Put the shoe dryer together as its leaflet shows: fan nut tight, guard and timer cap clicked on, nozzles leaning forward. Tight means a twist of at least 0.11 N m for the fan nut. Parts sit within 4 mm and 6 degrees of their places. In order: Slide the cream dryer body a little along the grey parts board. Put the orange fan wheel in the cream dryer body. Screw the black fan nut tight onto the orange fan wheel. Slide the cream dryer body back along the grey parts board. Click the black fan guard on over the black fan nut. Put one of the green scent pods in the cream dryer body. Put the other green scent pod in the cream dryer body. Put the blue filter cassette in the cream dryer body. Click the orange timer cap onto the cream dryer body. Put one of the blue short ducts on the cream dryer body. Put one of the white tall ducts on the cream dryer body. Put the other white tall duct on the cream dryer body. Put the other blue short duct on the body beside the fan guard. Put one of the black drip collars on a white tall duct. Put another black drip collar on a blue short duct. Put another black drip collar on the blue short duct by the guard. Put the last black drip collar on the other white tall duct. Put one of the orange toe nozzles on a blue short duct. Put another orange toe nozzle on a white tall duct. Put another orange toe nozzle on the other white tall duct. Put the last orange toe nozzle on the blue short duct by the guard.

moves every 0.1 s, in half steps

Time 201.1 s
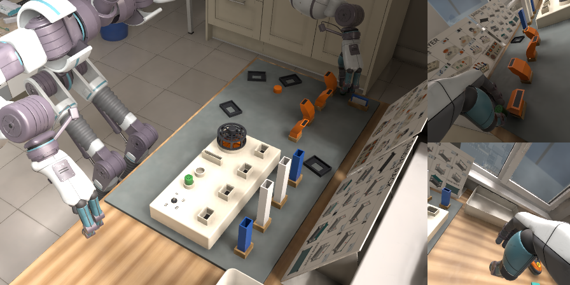C543 R431710415501600500566499425044t522526653i530590655m506591655e311692474 L625757605500600500480500598016t521462653i534425655m509426655e543695710

L498492499t501488497
L498476499i499506499m499506498e499484502
L494454495
L485436486500498500500
L470428471502496501500
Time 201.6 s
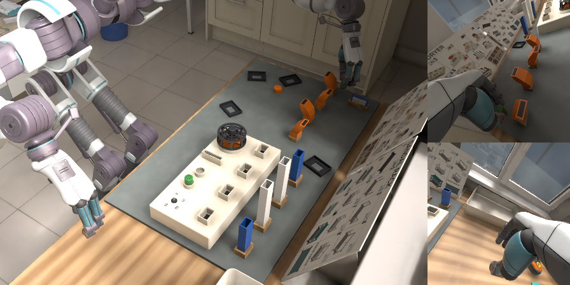C543 R431710415501600500566499425044t522526653i530590655m506591655e311691474 L623747603500600500479500598014t521460653i534425655m509426655e543692711

L451426455502496501500
L437430442500496500500e497462501
L428440435500496500500t501487497i499506498m500506498
L422450432500496500500t501486496i499507497m500507497
L419462429500496500500t501484495i499508497m500508497
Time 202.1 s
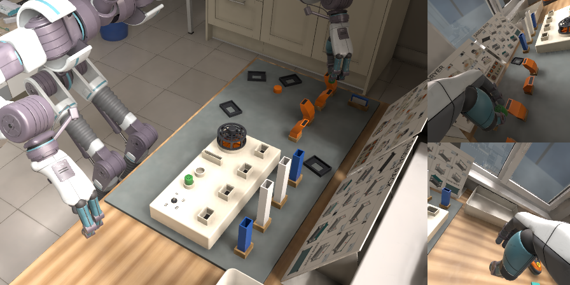C543 R431710415501600500566499425044t522526653i530590655m506591655e311691474 L605731588501600500475500597014t521460653i534425654m509426655e543684710

Re500502500 L419468426499496502500e504476482
L417472425499496502500e508472475
L417474425e508474470
L417480425500496500500e509480469
L415482424e510478462
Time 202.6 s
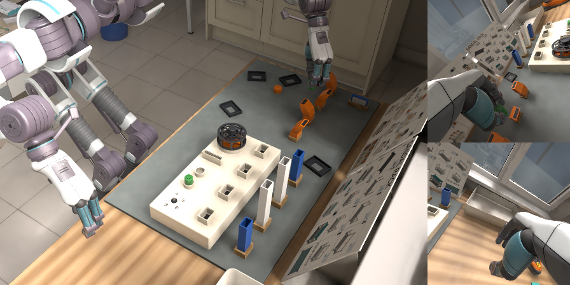C543 R431710415501600500566499425044t522526653i530590655m506591655e311691474 L586725570500600500472500596014t521460653i534425654m509426655e545678703

L415486424497496501500e511478456
L415488424497496501500e511478452
L415490424499496502500e512478441
L415492424500496500500e511476438
L413494423500496500500e510476431
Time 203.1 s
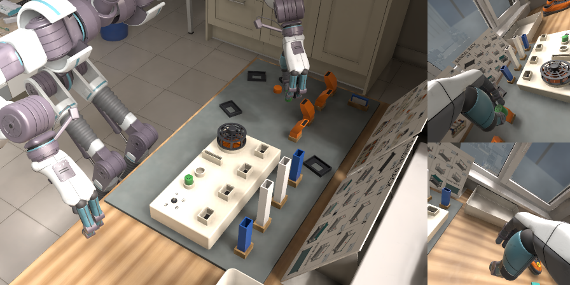C543 R431710415500600500566500425044t522526653i530590655m506591655e311692473 L564722550500600500468500595014t521460653i534425654m509426655e548672689

L413494423500496500500e508476430
L415498424500496500500e506478425
L415498424498496499500e504478421
L415500424498496499500e501478418
L415504424500496500500e499482412
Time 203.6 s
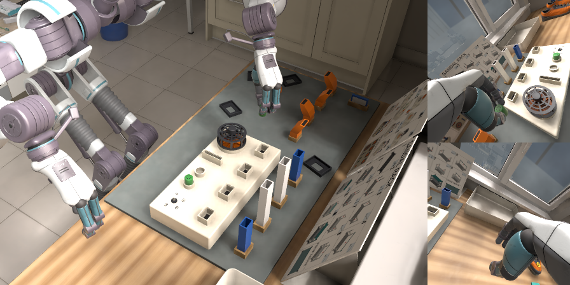C543 R431710415500600500566499425044t522526653i530590655m506591655e311692473 L541721530501600500464501593014t521460653i534425654m509426655e549665669

L412506425500496500500e495486406
L413506423t501486496i499507498m499507497e492484409
L415510424498496499500t501485496i498508498m499508497e487488404
L415510424497496501500e482486402
L414514426499496502500t500490497i499506498m500506497
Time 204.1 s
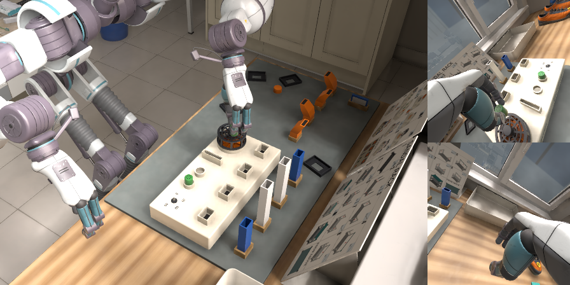C543 R431710415500600500566499425044t522526653i530590655m506591655e311692473 L517724508500600499461501592014t521460653i534425655m508427655e547662644

L417516425500496500500m500505498
L417524425500494500500e470498395
L421528429i499505498e466496403
L428530437498496499500t501488497
L445538454498496499500t501486496i498506498m500506497
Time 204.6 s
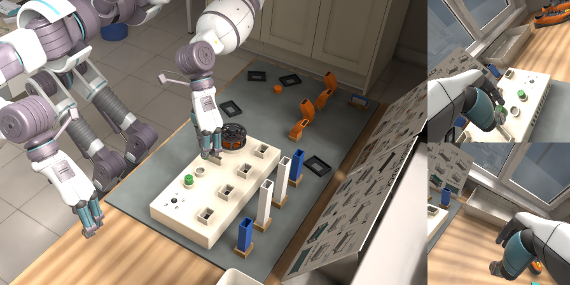C543 R431710415500600500566499425044t522526653i530590655m506591655e311692473 L498730491500600500457500590014t521461653i534425654m509427655e539661619

L468540471498496499500
L487532487
L495518497t501486496i499507498
hold
hold
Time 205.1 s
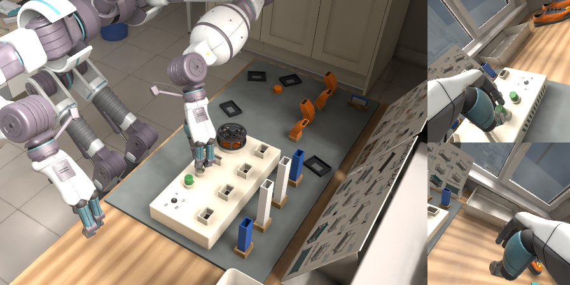C543 R431710415501600500567499425044t522526653i530590655m506591655e311692473 L493736487500600499456501590014t521460653i534425654m509427654e537665612

L500498500
hold
hold
L503504499501500498500
L504508497
L504510497503500499500
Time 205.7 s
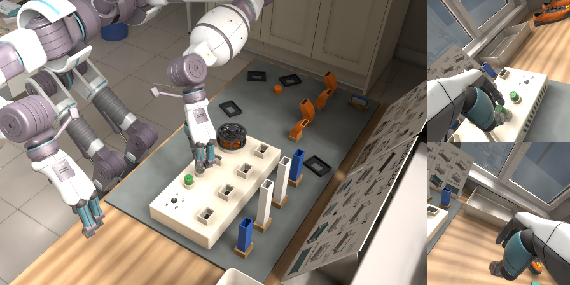C543 R431710415501600500566499425044t522526653i530590655m506591655e311692474 L494737487501600500456501590014t521460653i534425654m509427654e537665612

L501510498
L500510500
L500512500e499502497
L500514500e499502497
L500516500e499502497
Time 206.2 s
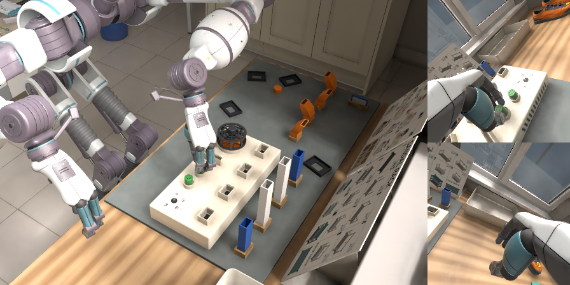C543 R431710415501600500566499425044t522526653i530590655m506591655e311692474 L494740487501600501456500590014t521460653i534425654m509427654e537666611

L500516500e501508498
L500512500e501508498
L500506500
hold
Lt501485496
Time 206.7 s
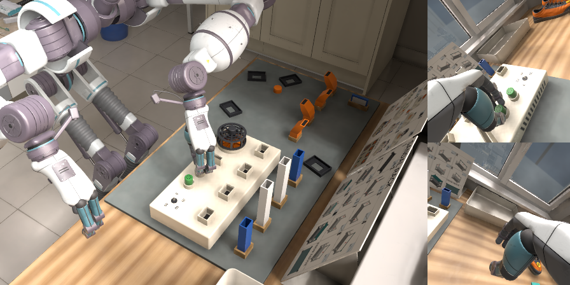C543 R431710415501600500566499425044t522526653i530590655m506591655e312692473 L494742487501600501456500590014t521460653i534425654m509427654e537667611

hold
Lt501489497i499505498m500505498
Lt500496499i500502499m500502499
L500500500t500501500i500499500m500499500
hold
Lt500501500i500499500m500499500
Lt500501500i500499500m500499500
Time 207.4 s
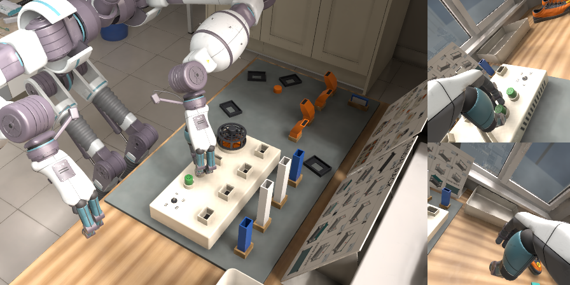C543 R431710415501600500566499425044t522526653i530590655m506591655e312692473 L494742487501600501456500590017t521462653i534423654m509425655e537667611

Lt500503500i500497500m500497500
Lt500507500i500493500m500491500
L500496500m500491500
L500486500t500503500m500494500
L502472501
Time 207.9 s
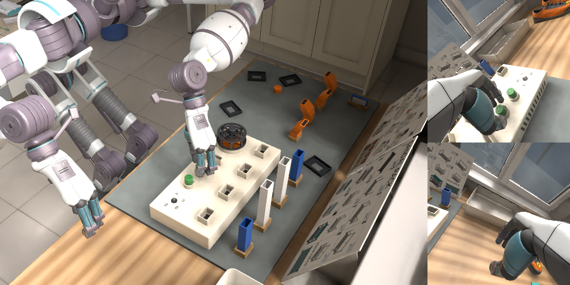C543 R431710415501600500566499425044t522526653i530590655m506591655e312692473 L494742487501600501456500590031t521468653i534417654m509416655e537667611

L507456504501504498500
L518444513501508498500e504468527
L545446531501514498500e519474556
L569456550501520498500e530484582
L586472561501522498500e535502591
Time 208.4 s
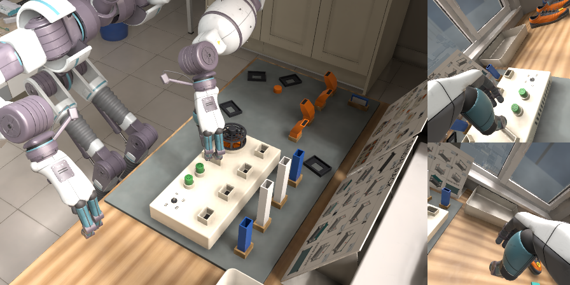C543 R431710415501600500566499425044t522526653i530590655m506591655e311692474 L500730491503600501463500593032t521468653i534416654m509416655e540661622

L591474563501520498500e534506597
L593482564501518498500e530512593
L591484563501518498500e525512593
L591490563501518498500e521516589
L591490563501518498500
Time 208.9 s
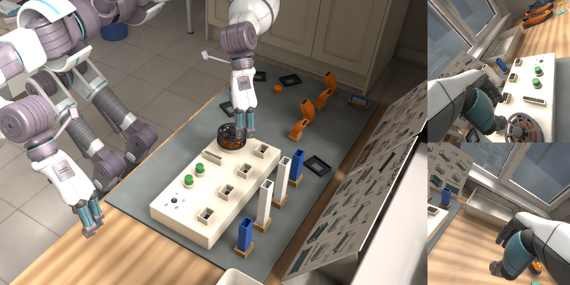C543 R431710415501600500566499425044t522526653i530590655m506591655e311691474 L526724510506600501481501598032t521468653i534416654m509416655e548664646

L591492563501518498500
L592492566502516496500e511524577
L592498566502516496500e507520575
L591496563499516497500e505520567
L591498563499518497500e504526560
